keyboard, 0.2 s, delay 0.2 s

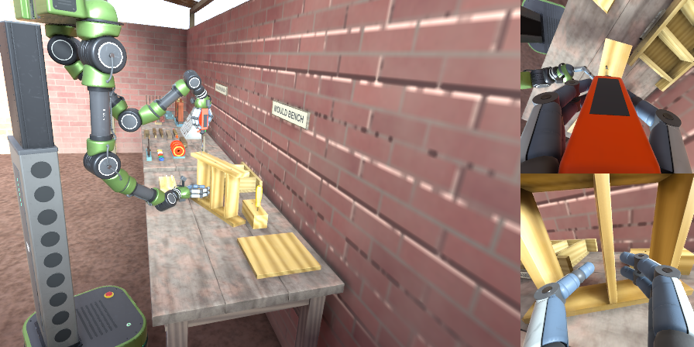R -229 612 1537, 82 0 57, 57 0 -82, 36, tips 0 -27 145, 12 26 146, -12 26 147. L -267 320 1663, 0 100 0, 64 0 77, 35, tips 0 26 144, 12 -27 146, -12 -26 146. Base. Camera 745, 3 31 95, 100 -8 0

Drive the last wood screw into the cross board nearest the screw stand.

L> d1 f2 x15
